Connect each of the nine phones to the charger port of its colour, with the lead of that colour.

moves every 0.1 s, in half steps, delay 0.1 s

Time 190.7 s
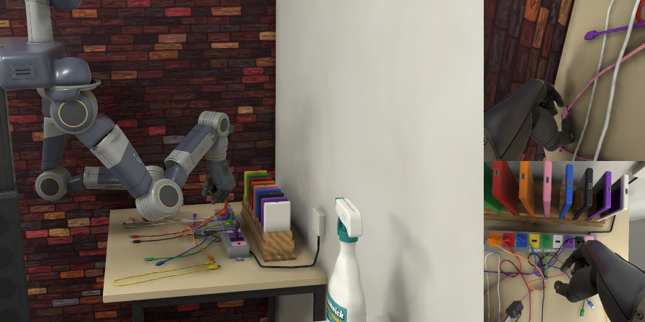C515 R475645702448579533575561473009t515529624i515564625m506543575r490540566l479539560e447624631 L422681758458587525464509407013t516473606i517433607m506457574r490460566l478461559e355640721

hold
Lt501497501i500504500
Lt501496501
Li500505500
Lt501497500i501505500
Lt501498500i501505500
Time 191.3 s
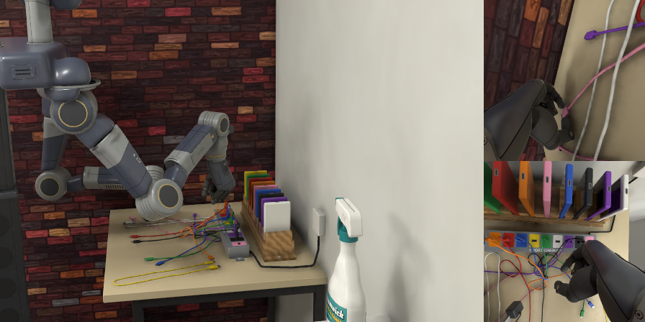C515 R475645702448579533575561473009t515529624i515564625m506543575r490540566l479539560e447624631 L422681758458587524464509407008t516469606i518437608m506457574r490460566l478461559e355640721

Lt501498500i501505500
Lt501502500i500501500
Lt501499499i500502498m500500499r500500499l501500499
R498498499 Lt502495498i501505497m500500497r500500497l501500497
Lt502493498i501506497
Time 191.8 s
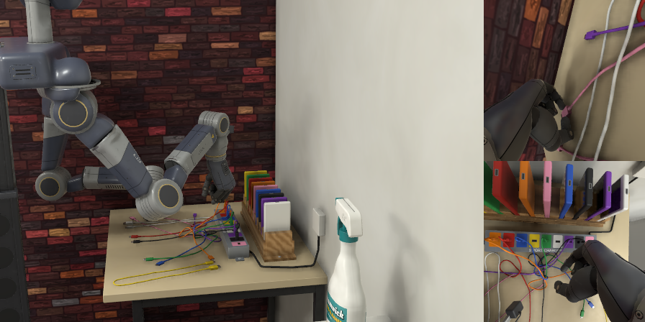C515 R475645702448579533575561473009t515529624i515564625m506543575r490540566l479539560e447624631 L422681758458587525464509407006t517469606i518440608m506457574r490460566l478461559e355640721

L498500499m500500497r500500497
Lt501493497i501508496m500500497r500500497l501500498
L501502498m500500497l501500498
L516500494m500500497r500500497l500500498
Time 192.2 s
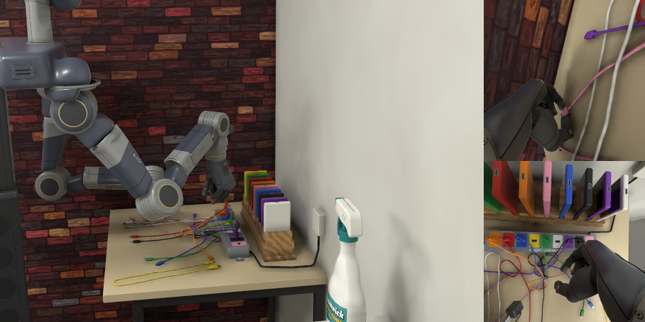C515 R475645702448579533575561473009t515529624i515564625m506543575r490540566l479539560e447624631 L422681758458587524464509407004t517467606i518440608m506457570r490460562l479461556e355640721

L530500488m500500497r500500497l500500498
L540500486
L540500486t502495497i502508496m500500497r500499498l500499498
L538500485t502494497m500500497r500499498
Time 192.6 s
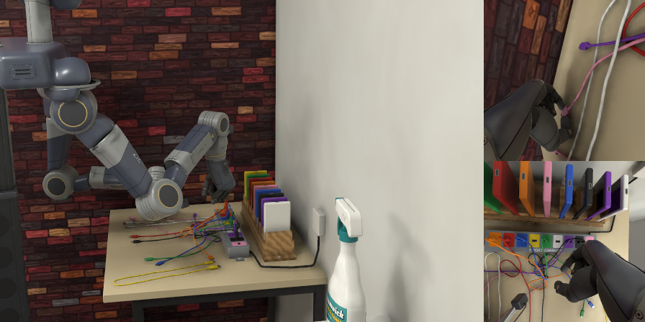C515 R475645702448579533575561473009t515529624i515564625m506543575r490540566l479539560e447624631 L427681756458587525464509407004t516467606i518440608m506457567r490460559l479461554e361640726

L536500486
L522500491t501493497i501509496m500499498r499499499l500499499
hold
hold
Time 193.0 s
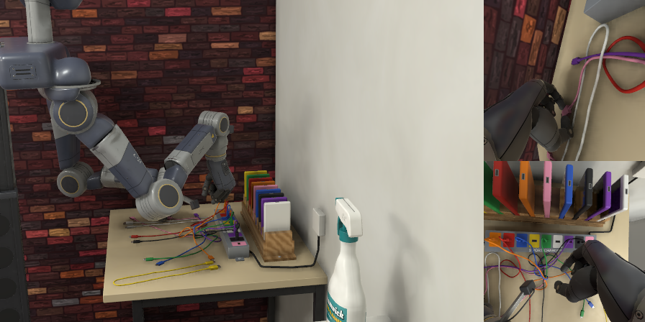C515 R475645702448579533575561473009t515529624i515564625m506543575r490540566l479539560e447624631 L435681754458587525464509407004t517467606i519440608m506456564r490459557l479460552e369640732

Lm500499499r500499499l500499499
Lm500499500
Lt502496498i501505497m500500502r500500501l500500501
Lt501502500i500498499m500502507r500501504l501503503
L498498499t501506502i499494500m500501507r500502508l500501505
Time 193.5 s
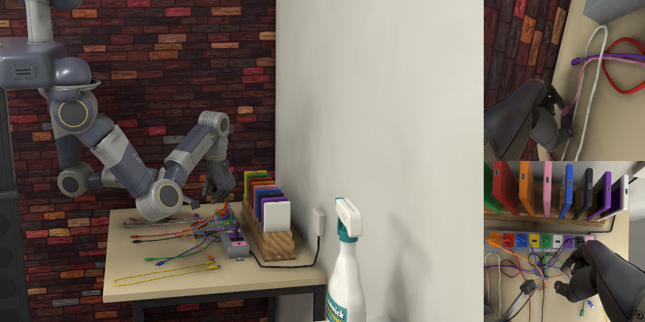C515 R475645702448579533575561473009t515529624i515564625m506543575r490540566l479539560e447624631 L435681754458587525464509407005t517467606i518440608m506455564r490458557l478459552e369640732

L498494499t501506501i499493500m500500506r500501505l500501504
L498484499t500506500i499494500m500500506r500500503l500500503
L500472500i500498500r500500502
L500458500t500501500r500500502l501500502
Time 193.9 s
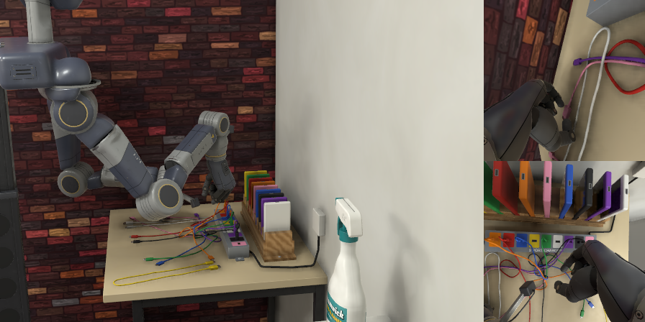C515 R475645702448579533575561473009t515529624i515564625m506543575r490540566l479539560e447624631 L435679754458587524464509407014t517473606i517433608m506456573r490460563l478460556e369640732

L498452499t500499500r500500502
L496468498r500500502l500500502
L498488499
hold
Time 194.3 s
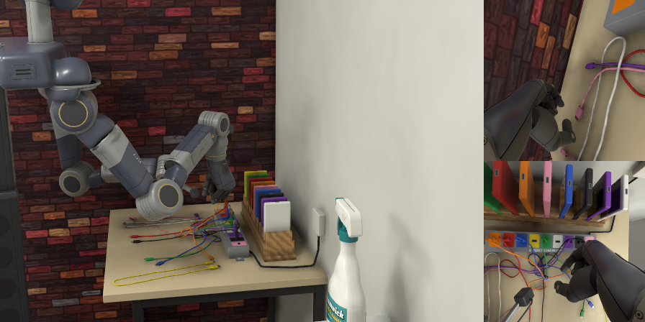C515 R475645702448579533575561473009t515529624i515564625m506543575r490540566l479539560e447624631 L435672754458587524464509407014t517473606i518433608m506457574r490460566l478460559e370640732

Ll501501501
L497498501499500497500
L496492500496498489500
L492488498495492478500
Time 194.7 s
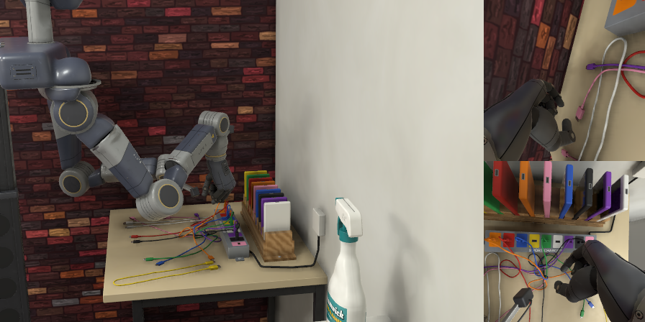C515 R475645702448579533575561473009t515529624i515564625m506543575r490540566l479539560e447624631 L435671754459588524464509407013t517473606i518433608m506457574r490460566l479461560e370640732

L487490500494484466500
R499498497 L484494501494476457500
R502498492508498502500 L482496505495470455500
R503494484515496505500 L481498507495466460500
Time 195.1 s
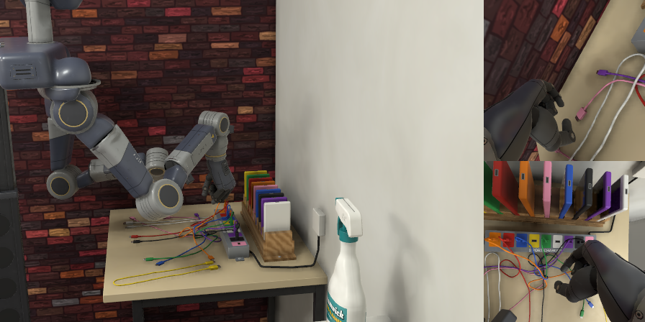C515 R475645702448578533575561474009t515529624i515564625m506543575r490540566l479539560e447624631 L433670754482597515481512403013t517473606i518433608m506457574r490460566l479461560e362640727

R506486474511494510500 L484512506492472470500
R507478472502494510500 L489524504494482480500
R502482481 L495518502496492489500
R499492493499498502500
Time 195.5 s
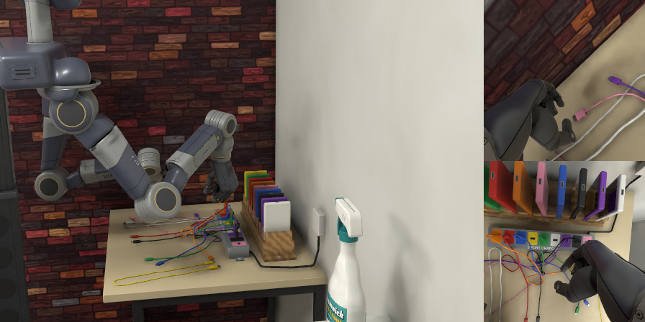C515 R476642697442573536572567480009t515529624i515564625m506543575r490540566l479539560e446624628 L431673755499600509501509400013t517473606i518433608m506457574r490460566l479461560e354640721

hold
hold
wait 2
L508522502500498500500
L517540501500496500500
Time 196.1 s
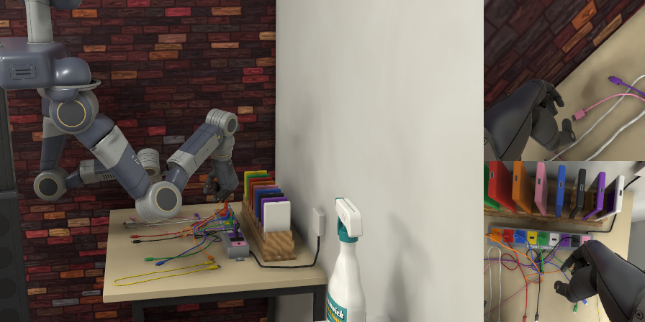C515 R476641696441573535571567481009t515529624i515564625m506543575r490540566l479539560e447624628 L431673755500600509501509400013t517473606i518433608m506457574r490460566l479461560e354640721

L515538501
L507524499
L501516498
L498510499
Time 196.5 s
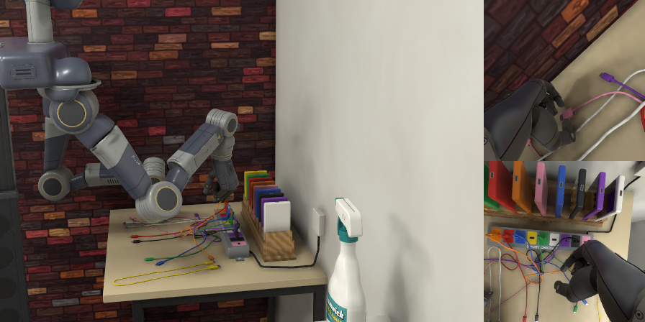C515 R476642696441573535571567480009t515529624i515564625m506543575r490540566l479539560e447624628 L434681755500600509503509400013t517473606i518433608m506457574r490460566l479461560e356640723

hold
L498502499
hold
hold
Rt500495500i500505500 Lt500496501i500504500
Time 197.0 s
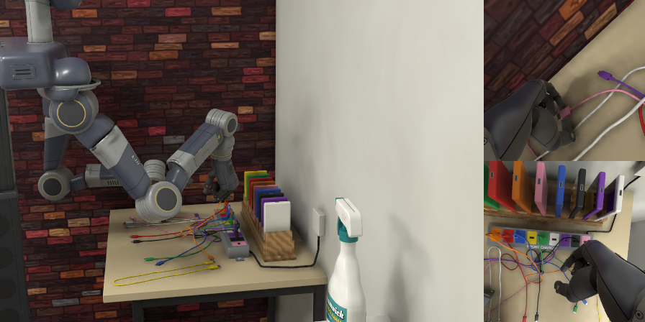C515 R476641696441573535571567481009t515529624i515564625m506543575r490540566l479539560e447624628 L435682755500600509503509400013t517473606i518433608m506457574r490460566l479461560e356640723

Lt500495500i500505500
Li500505500
Li500505500
Li500505500
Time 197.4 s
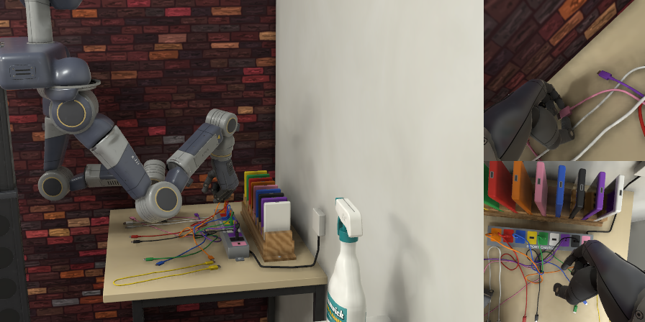C515 R476641696441573535571567481016t515525624i516568625m506543575r490540566l479539560e447624628 L435682755500600509502509400007t517469606i518438608m506457574r490460566l479461560e356640723

Lt501498500i501505500
Lt500501500i500502499
Lt501496498i501505497m500500498r500500498l500499498
Lt501493497i502508496m500500497r500500497l501500497
Lt501492497i502509496m500500497
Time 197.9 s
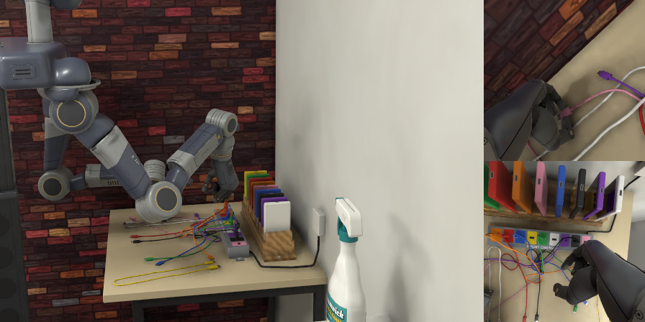C515 R476641696441573535571567481016t515525624i516569625m506543575r490540566l479539560e447624628 L434682755500600509503509400005t517469606i518441608m506457574r490460566l479461559e356640723

L497498501m500500497r500500497l501500497
L497492501t501492497m500500497r500500497
L498484499m500500497l500500498
L500474500i501509495m500500497r500500497l500500498
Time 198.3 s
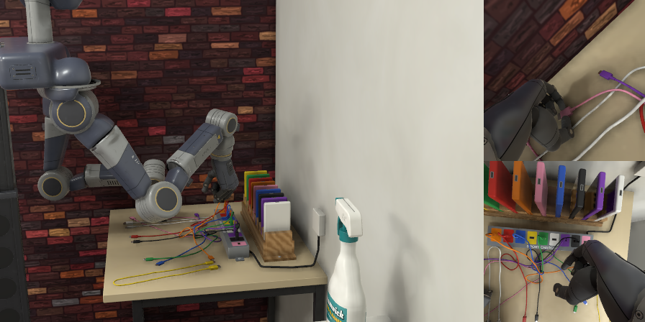C515 R476641696441573535571567481016t515525624i516569625m506543575r490540566l479539560e447624628 L434682755500600509502509400004t518468607i519441608m506457570r490460562l479461556e356640723

L501464498
L506458487m500500497r500499497l500499498
L516456472501502498500
L532458447499506488500t500492496m500500497r500499498l500499498
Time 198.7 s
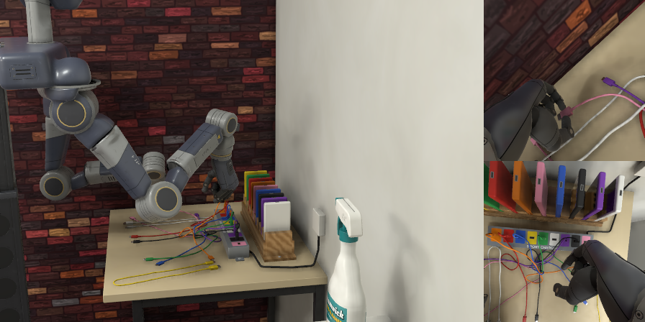C515 R476641696441573535571567481016t515525624i516569625m506543575r490540566l479539560e447624628 L435675754500600509503509400004t518468607i519441608m506457567r490460559l479460553e358640724

L546464422498510477500
L552470410496510467500
R498500499501498498500 L554474406492510461500m500499499r499499499l500499499
R505506498504492495500 L554476406490508460500
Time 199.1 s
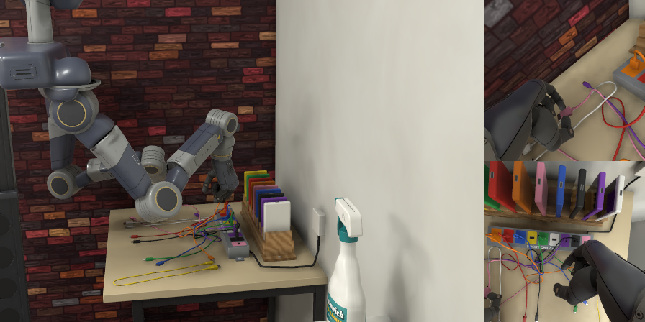C515 R476641696441573535571567481016t515525624i516569625m506543575r490540566l479539560e447624628 L445667739516599507498507400004t518468607i519441608m506457564r490459557l479460552e363640728

R514508493505484494500 L553476408488504461500e537498520
R531498477497476492500 L551476407482502463500r500498499e550496520
R543482461485474489500 L552476410480500464500
R537472460471482495500 L549474411480500468500
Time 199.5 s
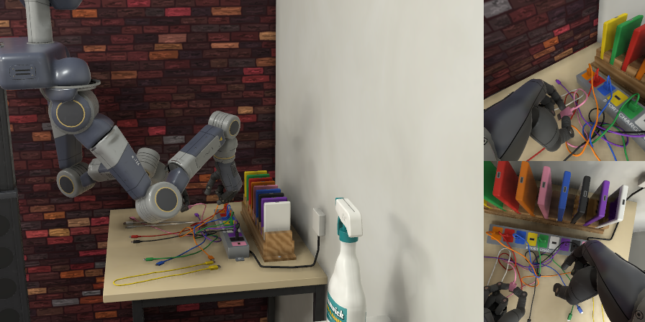C515 R480642694441575529576564490016t515525624i516569625m506543575r490540566l479539560e448623626 L458661718544590497495499400005t518468607i519441608m506456563r490458556l478459551e371640731

R523468471463490504500e572420497 L548472414481500471500
R509472480457496511500e590382483 L548468414482504469500
R505478476454500513500e586364488 L548466414482508467500
R497488479459502511500e558388503 L537470427486510469500
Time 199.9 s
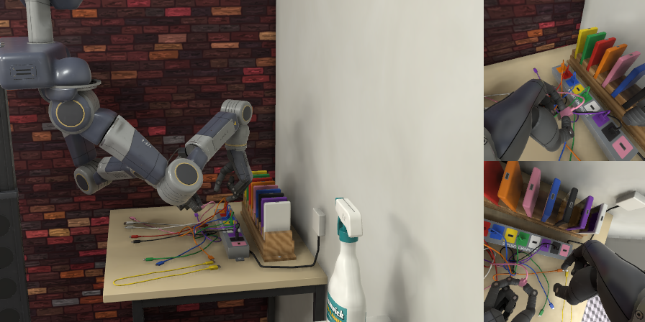C515 R486637686437578503576562481016t515525624i516569625m506543575r490540566l479539560e463606625 L470655698563576485493487401005t518468607i519441608m506456563r490457556l478459551e384637731

R490496484470504508500e532428513 L526476446492508474500
R490502493484502506500e515462511 L512486470496506485500
R494500499 L503494490499502493500
L497498501499500497500
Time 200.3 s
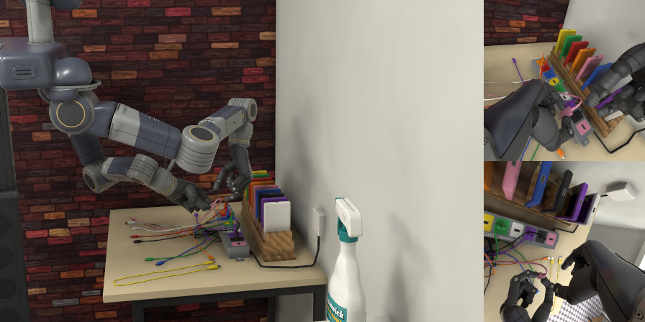C515 R485635682432573487572561466016t515525624i516569625m506543575r490540566l479539560e471589626 L477650686574563477485482403005t518468607i519441608m506456563r490457556l478459551e389635729

hold
hold
hold
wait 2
R497498501
